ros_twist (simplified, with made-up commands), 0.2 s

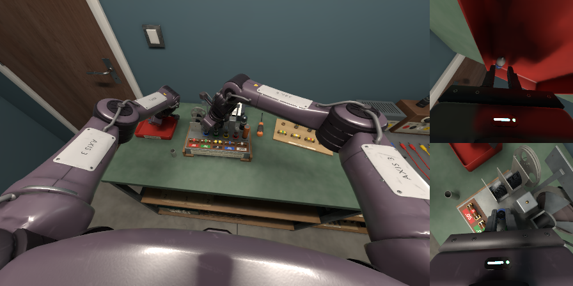R 594 102 110, 23 41 -88, 87 -49 0, 17. L 687 435 34, 25 69 -68, -94 0 -34, 26. Base. Camera 129 9 609, 60 7 -80, 11 -99 0

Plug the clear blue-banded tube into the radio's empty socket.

right_twist: {linear: {x: -0.003, y: -0.002, z: -0.037}, angular: {x: 0.00, y: 0.00, z: 0.00}}
right_gripper: {position: 0.000}
left_twist: {linear: {x: -0.004, y: 0.001, z: 0.116}, angular: {x: 0.00, y: 0.00, z: 0.00}}
left_gripper: {position: 0.026}
cmd_vel: {linear: {x: 0.000, y: 0.000}, angular: {z: 0.00}}
